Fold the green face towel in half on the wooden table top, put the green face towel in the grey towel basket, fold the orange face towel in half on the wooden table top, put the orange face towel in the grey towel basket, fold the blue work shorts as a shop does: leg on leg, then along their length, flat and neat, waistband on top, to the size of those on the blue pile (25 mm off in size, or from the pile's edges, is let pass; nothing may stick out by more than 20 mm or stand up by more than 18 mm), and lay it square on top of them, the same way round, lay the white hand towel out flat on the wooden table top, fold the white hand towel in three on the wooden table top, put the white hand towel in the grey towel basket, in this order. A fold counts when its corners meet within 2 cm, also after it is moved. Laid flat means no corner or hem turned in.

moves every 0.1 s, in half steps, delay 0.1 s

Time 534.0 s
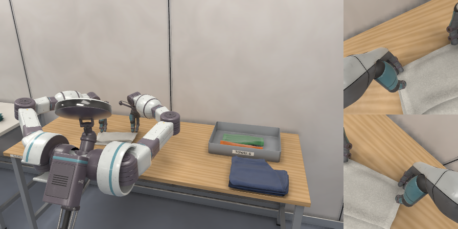C523 R426731741491593464511537592030t521533653i530584654m506583654e495674641 L369733742505593463499463407031t521468653i530416655m506416655e281657660

R500514500 L500514500
R500510500 L500510500
R498510499 L500508500
R500506500 L500506500
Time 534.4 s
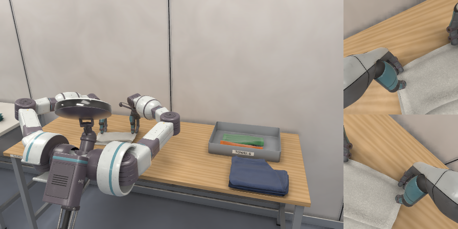C523 R426733741491593464511537592030t521533653i530584654m506583654e495674641 L369735742505593463498463407031t521468653i530416655m506416655e281658660

hold
hold
R500502503 L500504503
R501502506m500501500 L500504507
R501502508 L502504511500502500500i499500500
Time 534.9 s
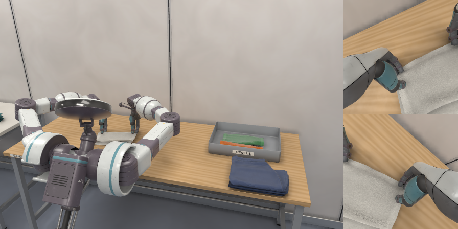C523 R426734741491593464511537592030t521533653i530583654m506583654e495675641 L369736743505593463498463407030t521468653i530417654m506417654e281658661

R502502511500502500500 L503504517500504500500i499499500
R502502511i500500501m500501501 L504504518m499498500
R503502512 L503502520500502500500
R503502512502500501500 L503502520502504501500i500497501m500497501
